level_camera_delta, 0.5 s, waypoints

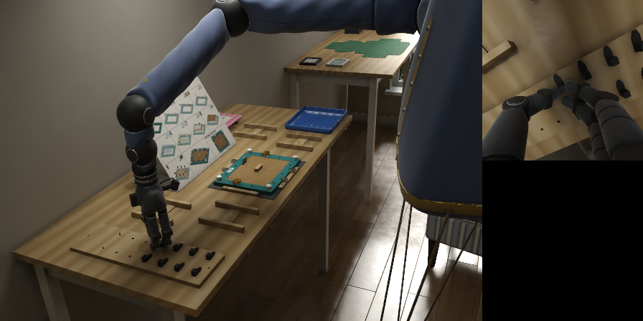R -271 739 1099, 1 100 -1, 51 -1 -86, 3, tips 0 -15 176, 15 12 178, -15 8 177. Base. Camera 773, -3 43 90, 100 6 0

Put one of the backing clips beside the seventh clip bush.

R499492500500500500497t500505499i500494498m500499499 B500500500
